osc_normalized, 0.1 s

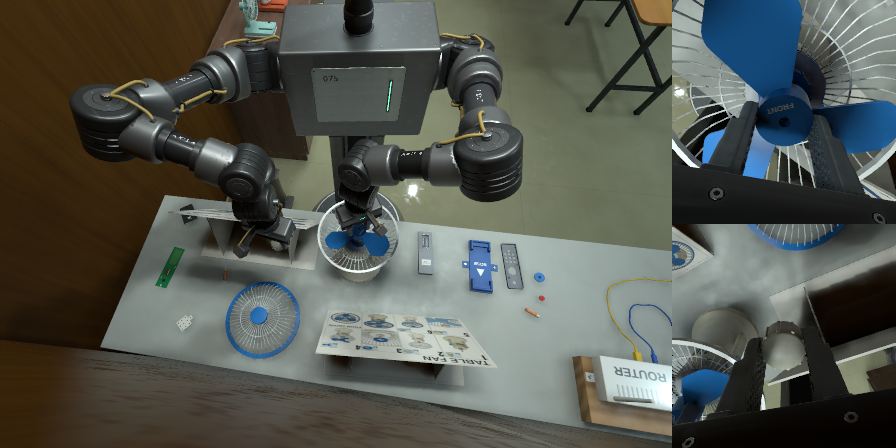R 452 -201 331, 0 0 -100, -27 -96 0, 31. L 379 5 263, 1 0 -100, 40 -92 0, 41. Base. Camera 762 -4 1095, -43 -6 -90, -3 100 -5

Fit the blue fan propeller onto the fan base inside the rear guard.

[0.000, 0.000, 0.000, 0.000, 0.000, 0.000, 1.00, 0.001, 0.000, -0.028, 0.000, 0.000, 0.000, 0.43, 0.000, 0.000, 0.000]
